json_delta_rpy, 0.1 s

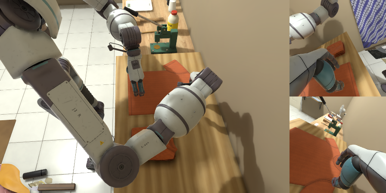R 600 -103 97, 0 0 -100, 24 97 0, 50, tips 21 22 153, 30 93 155, 6 93 155. L 322 -53 101, 1 0 -100, -24 97 0, 50, tips 22 -23 153, 30 -93 155, 6 -93 154. Base. Camera 322 -731 922, 4 60 -80, 100 -7 0

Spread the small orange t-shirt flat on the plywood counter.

{"right": {"position": {"x": 1.2, "y": 2.0, "z": -7.6}, "rotation": {"roll": 0.0, "pitch": 0.0, "yaw": 2.8}}, "left": {"position": {"x": -5.5, "y": -6.7, "z": -6.6}, "rotation": {"roll": 0.4, "pitch": 0.1, "yaw": -2.2}}}
